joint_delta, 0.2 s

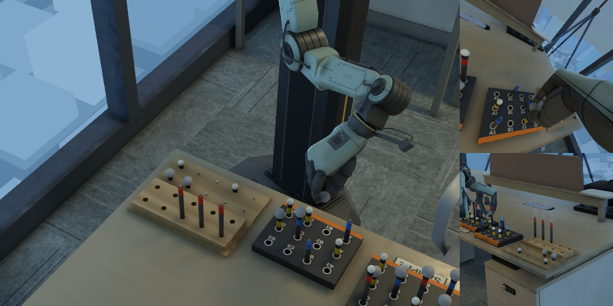R joints -76 18 93 -44 -106 75, 343 460 153, 7 -3 -100, 97 -25 8, 7, tips 19 38 149, 21 74 151, 8 54 76, -13 51 68. Torso joints 696. Camera 1146 1079 1204, -47 -56 -68, -76 64 0

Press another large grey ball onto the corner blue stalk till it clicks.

R474530456510524503493t502511497i501489497m500500500r500501499
